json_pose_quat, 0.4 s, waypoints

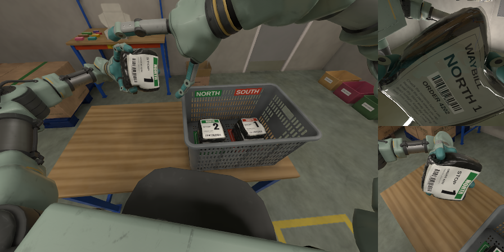R 400 121 1192, 36 77 -53, 58 -63 -52, 142, tips 0 -96 138, 83 47 138, -83 48 138. L 459 217 1121, -41 -88 25, 78 -48 -39, 106, tips 0 65 146, 51 -29 146, -51 -29 146. Base. Camera 102 13 1312, 63 9 -77, 14 -99 0
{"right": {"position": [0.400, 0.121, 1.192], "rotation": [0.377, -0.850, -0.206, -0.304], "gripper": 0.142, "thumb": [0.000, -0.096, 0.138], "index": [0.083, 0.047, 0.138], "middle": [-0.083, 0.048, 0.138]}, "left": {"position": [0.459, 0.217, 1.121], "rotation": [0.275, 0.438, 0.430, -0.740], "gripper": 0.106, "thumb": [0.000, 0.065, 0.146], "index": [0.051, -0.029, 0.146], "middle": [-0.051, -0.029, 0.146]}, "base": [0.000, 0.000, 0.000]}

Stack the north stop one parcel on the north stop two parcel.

{"right": {"position": [0.395, 0.134, 1.198], "rotation": [0.384, -0.835, -0.227, -0.321], "index": [0.083, 0.048, 0.138], "middle": [-0.083, 0.048, 0.137]}, "left": {"position": [0.422, 0.205, 1.158], "rotation": [0.229, 0.332, 0.390, -0.828], "gripper": 0.091, "thumb": [0.000, 0.057, 0.147], "index": [0.041, -0.023, 0.146], "middle": [-0.041, -0.024, 0.146]}, "base": [0.000, 0.000, -0.001]}
